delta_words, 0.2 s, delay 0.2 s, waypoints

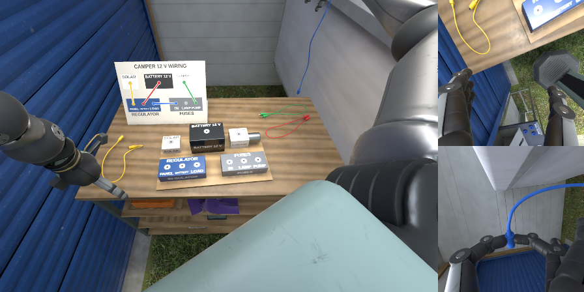R 388 139 932, 10 16 98, -2 99 -16, 8, tips 0 -15 128, 23 104 128, 0 11 130, -23 80 145. L -332 461 222, -9 99 14, 89 15 -44, 126, tips 0 76 145, 23 -74 147, 0 -74 147, -23 -74 147. Base. Head -31 52. Camera 681, 0 79 61, 100 0 0

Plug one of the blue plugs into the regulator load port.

R up 39 away 10 tipaway 5 tipleft 3 close 8t500512493i500500500m500479486r500501500 L right 0 tipaway 0 B501500500 E499500
